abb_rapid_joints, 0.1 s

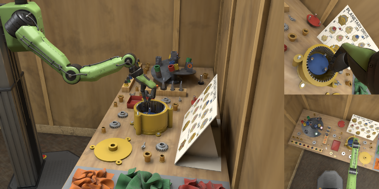R joints 41 15 68 -79 4, 658 -332 154, -14 -13 -98, 96 -25 -10, 0, tips 15 40 124, 16 53 126, 6 44 74, -10 40 66. Torso joints 760. Base. Camera 510 -1551 782, 9 90 -44, 99 -11 -2
MoveAbsJ [40.5,15.3,68.1,-79.0,4.2], vmax, fine, tool0;
g_MoveTo 0.0;
Set_thumb [15.2,40.1,124.5];
Set_index [16.4,53.4,125.8];
Set_middle [6.4,43.7,74.2];
Set_ring [-10.0,40.4,65.8];
Set_torso [759.5];
Set_base [0.0,0.0,0.0];

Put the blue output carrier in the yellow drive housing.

MoveAbsJ [41.9,15.0,64.1,-80.8,-1.3], vmax, fine, tool0;
g_MoveTo 0.1;
Set_thumb [15.2,46.1,122.5];
Set_index [17.4,47.4,123.8];
Set_middle [6.4,43.7,73.2];
Set_ring [-10.0,40.4,64.8];
